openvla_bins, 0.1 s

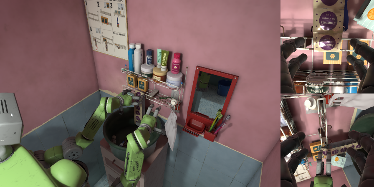R 75 116 906, 34 -30 89, -16 92 37, 80, tips 19 -48 146, 18 48 146, -18 48 147, -18 -48 147. L -32 16 1077, 54 -17 82, -82 -32 47, 82, tips 18 49 147, 18 -49 146, -18 -49 147, -18 49 147. Base. Camera 2055, -1 -82 -57

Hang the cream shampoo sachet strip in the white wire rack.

128 128 128 128 128 128 162 128 128 128 128 128 128 128 128 128 128 128 128 115 129 119 128 128 128 167 128 128 128 128 128 128 128 128 128 128 128 128 128 128 128
